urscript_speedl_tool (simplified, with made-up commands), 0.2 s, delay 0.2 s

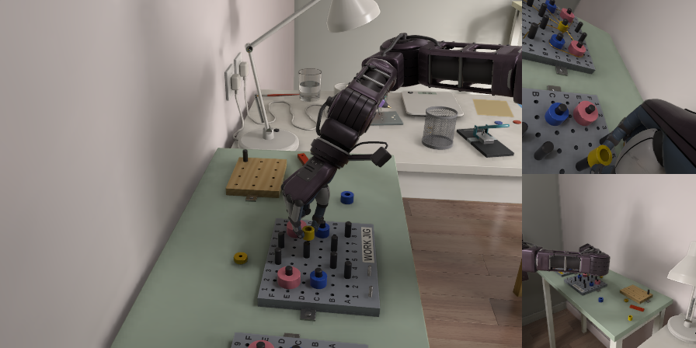R 64 468 690, 1 100 0, -83 1 -56, 7, tips 13 27 104, 13 53 105, 6 38 53, -9 36 47, -18 35 43. Base. Camera 538, -1 47 88, 100 3 0

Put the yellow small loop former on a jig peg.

speedl(in_tool([0.001, 0.000, 0.003, 0.00, 0.00, 0.00]), a=5)
rq_move(255)
set_thumb([0.000, 0.000, 0.000])
set_index([0.000, 0.000, 0.000])
set_middle([0.000, 0.000, 0.000])
set_ring([0.000, 0.000, 0.000])
set_little([0.000, 0.000, 0.000])
set_base([0.000, 0.000, 0.00])
